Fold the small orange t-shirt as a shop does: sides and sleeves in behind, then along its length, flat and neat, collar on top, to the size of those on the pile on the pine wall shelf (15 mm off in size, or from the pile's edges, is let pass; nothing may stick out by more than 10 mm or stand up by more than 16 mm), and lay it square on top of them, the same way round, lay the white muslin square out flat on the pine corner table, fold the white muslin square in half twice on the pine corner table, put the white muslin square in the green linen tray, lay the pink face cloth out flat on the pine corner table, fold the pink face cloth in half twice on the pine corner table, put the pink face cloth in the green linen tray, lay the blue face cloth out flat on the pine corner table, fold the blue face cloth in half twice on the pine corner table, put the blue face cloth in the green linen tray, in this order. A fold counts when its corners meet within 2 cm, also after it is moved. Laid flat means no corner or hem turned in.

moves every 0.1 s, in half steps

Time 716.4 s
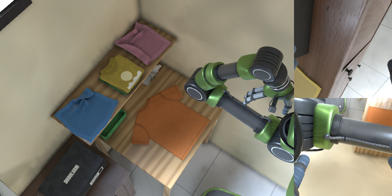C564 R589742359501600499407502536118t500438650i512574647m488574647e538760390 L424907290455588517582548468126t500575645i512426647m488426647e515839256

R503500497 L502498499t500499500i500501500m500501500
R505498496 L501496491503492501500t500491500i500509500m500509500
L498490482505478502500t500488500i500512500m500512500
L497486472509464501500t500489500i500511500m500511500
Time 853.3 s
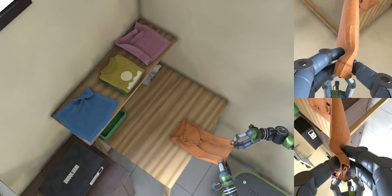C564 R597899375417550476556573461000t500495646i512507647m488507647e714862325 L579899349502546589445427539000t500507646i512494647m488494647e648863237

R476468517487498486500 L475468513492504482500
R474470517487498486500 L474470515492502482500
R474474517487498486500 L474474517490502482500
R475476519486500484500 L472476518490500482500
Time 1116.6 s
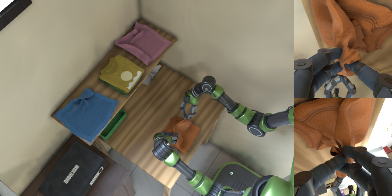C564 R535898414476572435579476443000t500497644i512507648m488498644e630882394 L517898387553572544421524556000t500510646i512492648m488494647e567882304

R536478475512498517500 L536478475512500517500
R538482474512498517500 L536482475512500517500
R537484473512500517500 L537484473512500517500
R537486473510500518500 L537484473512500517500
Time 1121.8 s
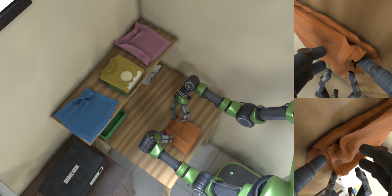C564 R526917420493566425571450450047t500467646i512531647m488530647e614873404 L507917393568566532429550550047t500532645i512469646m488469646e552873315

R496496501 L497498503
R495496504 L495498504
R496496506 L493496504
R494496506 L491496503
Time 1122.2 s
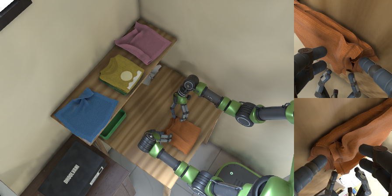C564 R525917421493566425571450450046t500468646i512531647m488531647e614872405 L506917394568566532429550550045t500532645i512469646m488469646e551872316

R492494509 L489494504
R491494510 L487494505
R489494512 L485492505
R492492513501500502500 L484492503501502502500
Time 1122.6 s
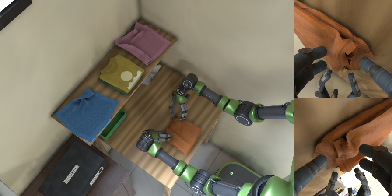C564 R524916423493566425571450450046t500468646i512531647m488531647e612871406 L504916395568566532429550550045t500532645i512469646m488469646e549871317

R494486513503500503500 L483488499503502503500
R500480513506500506500 L482480491504500507500
R506472511510498509500 L481474481508500510500
R514464510513498513500 L480468473510500516500
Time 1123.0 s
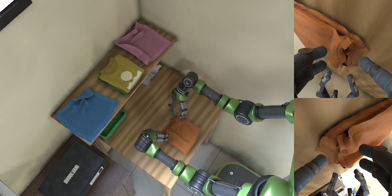C564 R523913425491568427572454448046t500468646i512531647m488531647e612871407 L500914394566567533428546551045t500532645i512469646m488469646e548871317

R518460511516498516500 L478464467513500519500
R520458510516498516500 L479462463513500519500
R522458509517498518500 L478460461513500519500
R522456509518498517500 L478460461512502521500
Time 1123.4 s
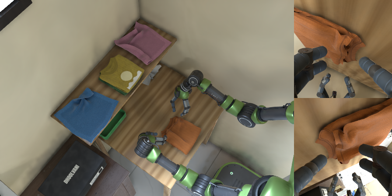C564 R526907427485573433577466446046t500468646i512531647m488531647e616874405 L497908388559571538423534554045t500532645i512469646m488469646e550873313

R522458507516498516500 L479462463511502520500
R515468506512498511500 L485472474509502514500
hold
L497494492503500503500
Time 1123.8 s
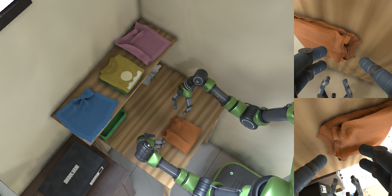C564 R528903428481576438579474444046t500468646i512531647m488531647e620876403 L494904384554574541422526556045t500532645i512469646m488469646e551875309

L499496498
hold
hold
R507500489507500508500 L518500502505500509500
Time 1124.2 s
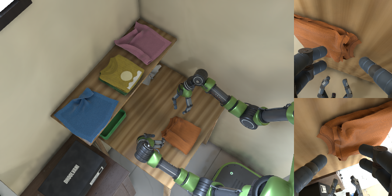C564 R528903428481576438579474444046t500468646i512531647m488531647e620876403 L494904384553574541421525556045t500532645i512469646m488469646e552875309

R509504478514500516500 L532504508510500518500
R511506469518500523500 L546506512515500525500
R512506466522500526500 L553504512518500528500
R511508465522500528500 L555504513519500530500
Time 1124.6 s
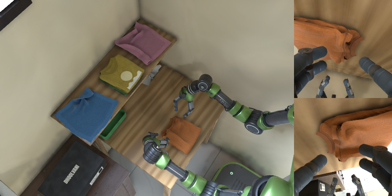C564 R529904424472579446581489442046t500468646i512531647m488531647e626880397 L500905386544577547419511558045t500532645i512469646m488469646e560879306

R511508465522500528500 L555504513519500530500
R512508466522500526500 L553506514519500530500
R512508466522500526500 L553506512519500530500
R510512467519500525500 L548508511518500528500
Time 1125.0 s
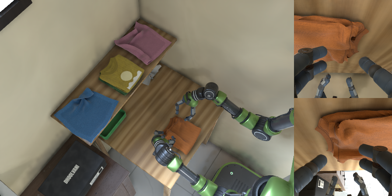C564 R530905419461580455581508442046t500468646i512531647m488531647e636884389 L508906389531578554419492558045t500532645i512469646m488469646e572884300

R509514471518500523500 L544510510515500525500
R507520478513500519500 L534516507513500519500
R507526483508500512500 L525524504509500514500
R505532490504500507500 L515532501
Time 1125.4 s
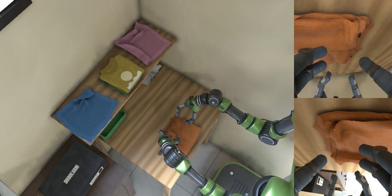C564 R531909416453579461580519443046t500468646i512531647m488531647e643885384 L513909390523577559420480557045t500532645i512469646m488469646e580886295

R502534495 L507534502
R500534500 L501534502
R497532503 L497530503
R490526508 L490526508
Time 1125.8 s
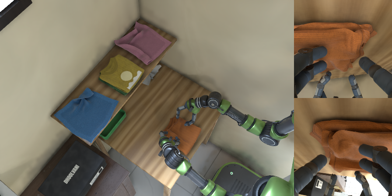C564 R531914416452579461580521444046t500468646i512531647m488531647e645886383 L513914391522577560420479557045t500532645i512469646m488469646e582886294

R483518512 L485518511
R476512517 L478512516
R473506520 L473506520
R471502520 L471504520
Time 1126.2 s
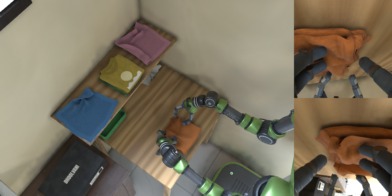C564 R527916419453579461580520444046t500468646i512531647m488531647e641885385 L509916393522577560420479557045t500532645i512469646m488469646e579885296

R471502520 L469500521
R471502520 L471502520
R471502520 L471500520
R471500520 L471502520
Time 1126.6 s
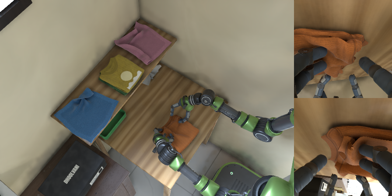C564 R522917422453579461580520444046t500468646i512531647m488531647e637884388 L504917397522577560420479557045t500532645i512469646m488469646e574884300

R471500520 L471500520
R471500520 L471502520
R471500520 L471498520
R473498520 L473498520
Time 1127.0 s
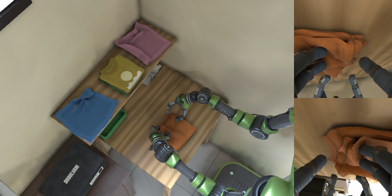C564 R517917425453579461580520444046t500468646i512531647m488531647e632883391 L500917400522577560420479557045t500532645i512469646m488469646e570883303

R475492519 L472492518
R480484515 L477486512
R487476511 L481476506
R496470508 L490470495
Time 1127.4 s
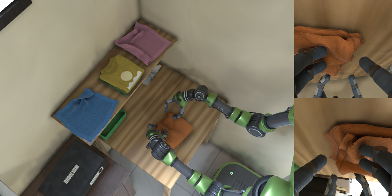C564 R514915428453579461580520444046t500468646i512531647m488531647e628881393 L496915402522577560420479557045t500532645i512469646m488469646e566881306

R507464502 L495464485
R516462499 L500460475
R523462494 L505460466
R527460493 L507460464
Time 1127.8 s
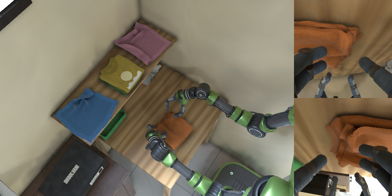C564 R516909428452579462580521443046t500468646i512531647m488531647e629881393 L496909399522577560420479557045t500532645i512469646m488469646e566882305

R527462493 L509464463
R521472495 L506474473
hold
hold
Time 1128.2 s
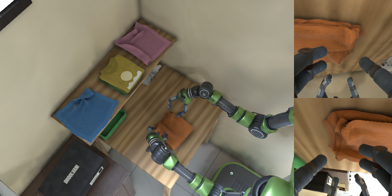C564 R519905427452579462580521443046t500468646i512531647m488531647e631882392 L496905395522577560420479557045t500532645i512469646m488469646e568882303

L501496497
hold
hold
R494500496501500504500 L518500496503500501500
R488504496500500506500 L533504493507502502500
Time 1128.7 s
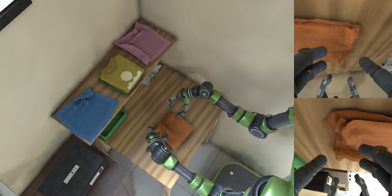C564 R519905427452579462580521443046t500468646i512531647m488531647e631882392 L496905394522577560420479557045t500532645i512469646m488469646e568882302

R483506493501498508500 L545506491509502501500
R481506494499498511500 L551506489510502503500
R478506493499498511500 L551506489510502503500
R479508494499500511500 L553508488510502503500
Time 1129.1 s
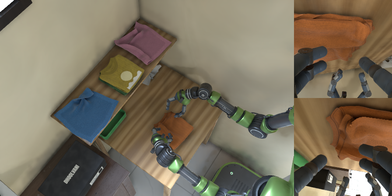C564 R516906426449577461579525444046t500468646i512531647m488531647e631882392 L504906393522574563421475556045t500532645i512469646m488469646e575884298

R478506493499498511500 L553508488510502503500
R478506493499498511500 L553508488509502501500
R478506493499498511500 L553508488509502501500
R481508494499500509500 L549508490510502503500
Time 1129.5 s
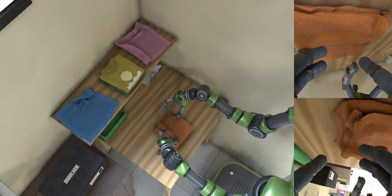C564 R512908425445573460578529445046t500468646i512531647m488531647e630882392 L512908392521572567422471556045t500532645i512469646m488469646e582886293

R486518496500500506500 L538518493
R492528496 L522528497
R497538499 L510536499502500499500
R500538500 L504538499
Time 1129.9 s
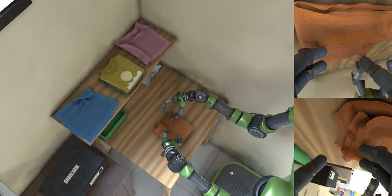C564 R510911425443572460578531445046t500468646i512531647m488531647e629882392 L516911391521570568423469555045t500532645i512469646m488469646e586886290

R502532499 L501532497
R502522499 L501524497
R502516499 L501516497
R504512499 L500512500
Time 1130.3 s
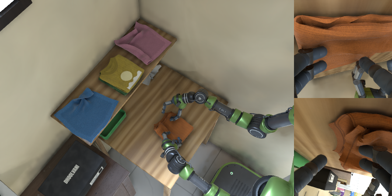C564 R510916425443572460577531445046t500468646i512530647m488531647e629882392 L516916391521570569422469555045t500532645i512469646m488469646e586886290

R508508499 L496508499
R515506499 L491504499
R521502499 L486500496
R527500497i500501500 L484500497
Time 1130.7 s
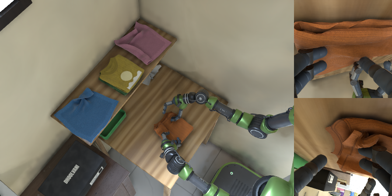C564 R512917425443572460577531445045t500468646i512530647m488531647e631882392 L515917391521570569422469555045t500532645i512469646m488469646e586886290

R530498496 L480500498
R532498493 L478500499
R535500490i500502500 L477498500
R535498490 L475498502i500500501
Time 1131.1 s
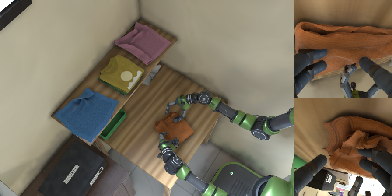C564 R516917424443572460577531445045t500468646i512529646m488531647e635883390 L512917391521570569422469555045t500532645i512469646m488469646e583886292

R538500487 L474498505
R537498485 L475498508
R538498483i500502501 L474498511
R537500479 L475498515
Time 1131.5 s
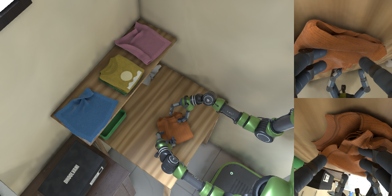C564 R522917422443572460577531445045t500468646i512530646m488531647e640885387 L507917392521570569422469555046t500532645i512469647m488469646e580886294

R537500477 L476498517
R535500473i500502500 L479498518
R535500471 L479498520i500501499
R532498470 L482500523
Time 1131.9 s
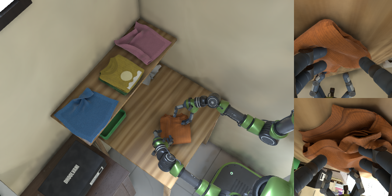C564 R527917419443572460577531445045t500468646i512530647m488531647e645886383 L504917395521570569422469555045t500532645i512469647m488469646e576885297

R530498469 L485498524
R525498468 L487498523
R521500470 L489498525
R519500470 L491498524
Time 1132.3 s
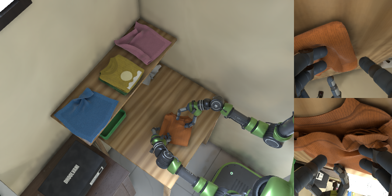C564 R531917414443572460577531445046t500468646i512531647m488531647e650886380 L501917398521570569423469555045t500532645i512470646m488469646e573884300

R518500471 L495500523
R514498472 L496498520
R512498475 L498498518
R509498478 L499498517
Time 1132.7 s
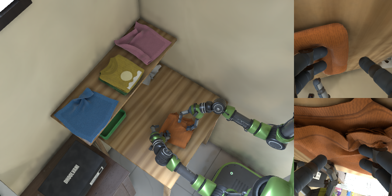C564 R534917410443572460577531445046t500468646i512530646m488531647e653886378 L500917402521570569422469555045t500532645i512470646m488469646e571883302

R506494485 L499494511
R503488490 L500488506
R502482495 L501482502
R501480497 L500478500
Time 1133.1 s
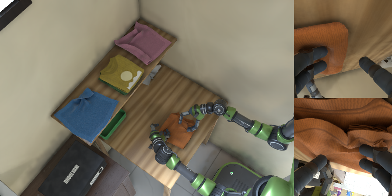C564 R534916408443572460577531445046t500468646i512531647m488531647e654887377 L500916403521570569422469555045t500532645i512470646m488469646e570883303

R501472497 L502470499
R502464499i500499500 L502464499
R502458499 L502458499
R502458499 L502456499
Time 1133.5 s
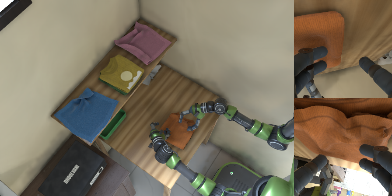C564 R534911408443572460577531445046t500468646i512531647m488531647e654887377 L500911404521570569422469555045t500532645i512470646m488469646e570883303

R502468499 L501468497
hold
hold
hold
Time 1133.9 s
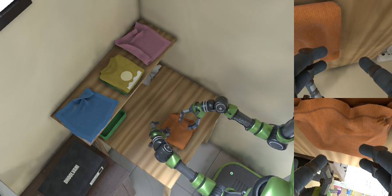C564 R534907408443572460577531445046t500468646i512531647m488531647e654886377 L500907403521570569422469555045t500532645i512470646m488469646e570883303

hold
R481498513 L523498486
R461500528 L545500472
R444500540 L563502462
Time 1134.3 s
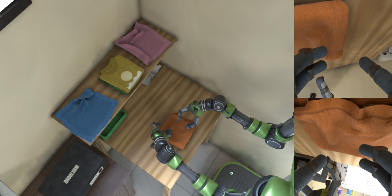C564 R532907410443572460577531445046t500468646i512531647m488531647e651886379 L502907402521570569423469555045t500532645i512470646m488469646e572884301

R439502544 L570502457
R438502547 L573502454
R438502548 L573502454
R438500548 L573502454
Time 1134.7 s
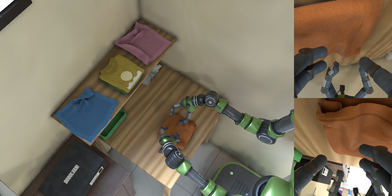C564 R521908418443572460578531445046t500468646i512531647m488531647e641885385 L514908394521570569422469555045t500532645i512470646m488469646e582886294

R440502546 L570504457
R456512532 L552514467
R475526519 L532526481
R492536507 L514536491
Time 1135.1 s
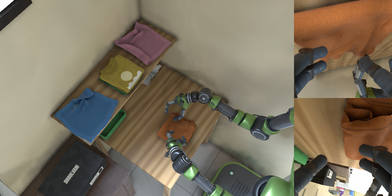C564 R514910423443572460578531445046t500468646i512531647m488531647e633883390 L522910390521570569422469555045t500532645i512470646m488469646e590887287

R499538503 L505538496
R502532499 L501532497
R502524499 L500524500
R502516499 L500516500
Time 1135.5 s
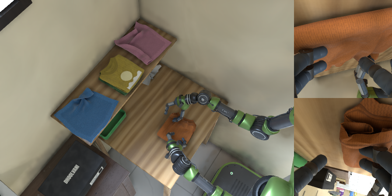C564 R514915423443572460578531445046t500468646i512531647m488531647e633883390 L522915389521570569422469555045t500532645i512470646m488469646e591887287

R502512499 L501512497
R508508499 L497508497
R515504499 L492504494
R523500499 L485500494
